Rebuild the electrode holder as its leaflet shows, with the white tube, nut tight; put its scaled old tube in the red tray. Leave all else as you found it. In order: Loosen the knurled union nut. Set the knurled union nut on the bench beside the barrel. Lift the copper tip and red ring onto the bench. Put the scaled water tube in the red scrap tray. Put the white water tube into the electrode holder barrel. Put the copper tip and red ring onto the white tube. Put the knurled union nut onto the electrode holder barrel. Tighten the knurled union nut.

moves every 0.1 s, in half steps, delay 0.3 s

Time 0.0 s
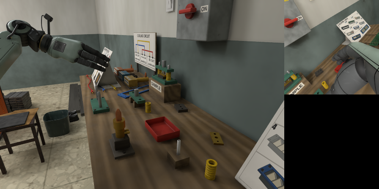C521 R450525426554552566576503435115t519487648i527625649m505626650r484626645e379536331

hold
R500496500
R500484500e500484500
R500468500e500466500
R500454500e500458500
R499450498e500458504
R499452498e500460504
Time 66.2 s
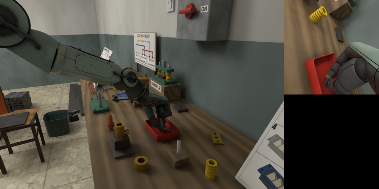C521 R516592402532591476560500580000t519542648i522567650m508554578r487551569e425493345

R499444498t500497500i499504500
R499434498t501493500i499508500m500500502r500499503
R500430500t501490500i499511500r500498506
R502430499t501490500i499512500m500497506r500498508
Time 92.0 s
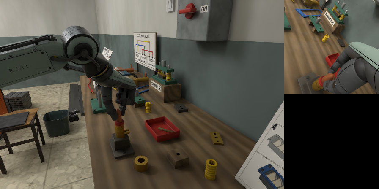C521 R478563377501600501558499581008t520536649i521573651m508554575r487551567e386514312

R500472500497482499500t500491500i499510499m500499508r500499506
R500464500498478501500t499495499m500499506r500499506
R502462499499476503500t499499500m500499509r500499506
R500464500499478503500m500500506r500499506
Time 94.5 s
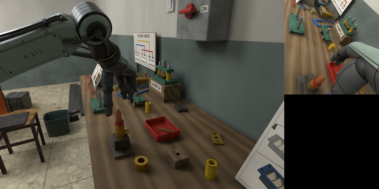C521 R480554373500600500533500594101t519495649i530616650m508616650r487549579e395512314

R541562442500490500500t500510500i500490500m500489500
R542562444500490500500t500511500i500490500m500489500
R538562449499490498500t500509500i500491500m500495500
R529562458499490498500t500502500i500497500m500496500
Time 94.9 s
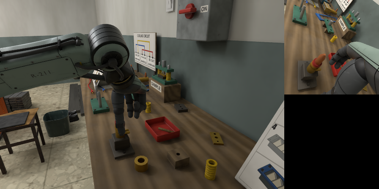C521 R488567362500600500527500596075t519508649i530603650m508603650r487549579e401511312

R519556473497490499500t500502500i500498500m500498500
R509542488497490499500i500499500
R502524496499494498500t500506499i500496499m500496499r500500498
R502508499t500501500i500499500m500499500r500499501
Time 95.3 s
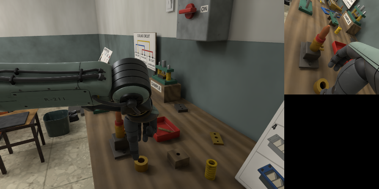C521 R495581352500600500519500598062t519515649i530596650m508596650r487549579e411508311

R499502498
R499500498500500500500t500499500
Rm500501500
R500504500t500503500i500496500m500496500
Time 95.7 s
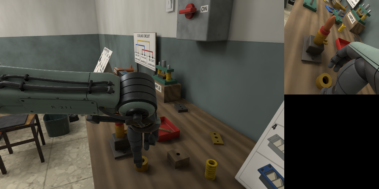C521 R495584352500600500516500599057t519518649i530594650m508594650r487548580e412507311

R498514501t500505500i500494499m500495500
R498522501t500505500i500494499m500495500
R500524500t500504500i500494500m500495500
R500522500t500504500m500495500
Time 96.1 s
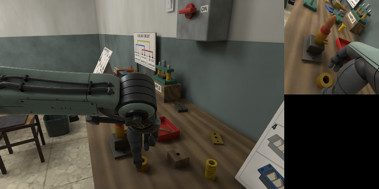C521 R495586352500600500516500599052t519520649i530591650m508591650r487548580e413507311

R500520500t500504500i500496500m500495500
R500514500t500504500i500495500m500495500
R500506500t500504500i500494500m500495500
Rt500504500m500495500
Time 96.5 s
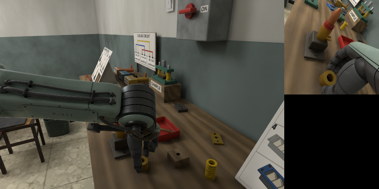C521 R495591352500600500516500599041t520525649i530585650m508585650r487548580e414506311

Rt500501500i500499500m500499500
Rt500507499i500497499m500497499r500501498
Rt501514497i499494498m500494497r500500496
Rt501518496i499492498m500492497
Rr500500496
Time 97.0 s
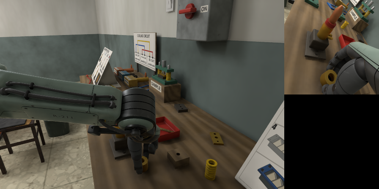C521 R495592352500600500516500599036t519527649i531581650m508582650r487548580e414506311

Rt502518496i499491498m499491497r500500497
Rr500500497
Rr500501497
Rr500501497
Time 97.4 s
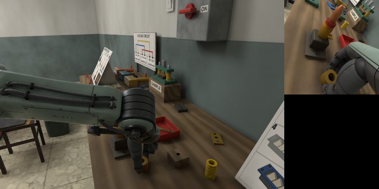C521 R495592352500600500516500599033t519529648i531581650m508581650r487548575e414506311

hold
Rr500501497
hold
hold
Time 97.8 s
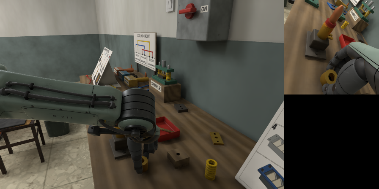C521 R495592352500600500516500599033t519528649i531580650m507581650r487549571e414506311

R500480500500496500500r500501498
R499460503500490500500
R493438511500484500500
R483422523501478502500
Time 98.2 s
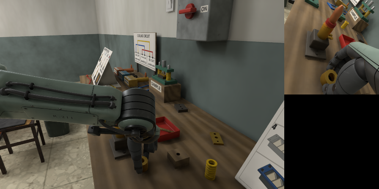C521 R495590352500600500515500599033t520528649i531580650m507581649r486550569e414506311

R475412533501474502500
R472410539500470500500
R469410543498468501500
R469410543499468503500
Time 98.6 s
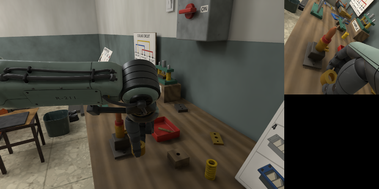C521 R492574356500600500500500600033t520528649i531580650m507581649r486551568e412507312

R469408543502468503500
R469408543501468502500
R468408541499468503500
R468414541499468503500
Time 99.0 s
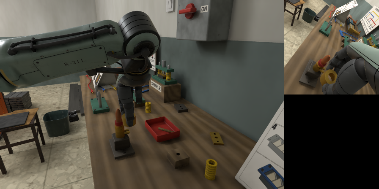C521 R485554366501600500476500597033t520528649i531580650m507581649r486551568e414506316

R473440538499468503500
R478474531499470503500
R488512519501478502500
R497538506501484502500
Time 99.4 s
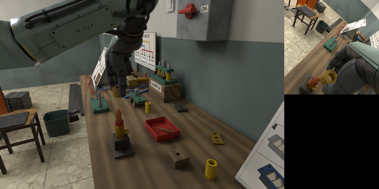C521 R479537374501600500453501588033t520528649i531580650m507581649r486551568e419503322

R500550500501488502500
R500550500500490500500
R500544500500492500500
R500534500500494500500
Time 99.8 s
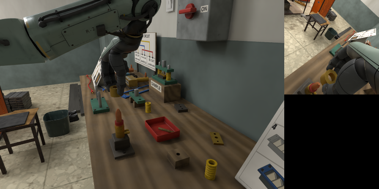C521 R477543377500600500441500581033t520528649i531580650m507581649r486551568e421502324

R499518498t501518496m501492498r500501500
hold
R500500500
hold
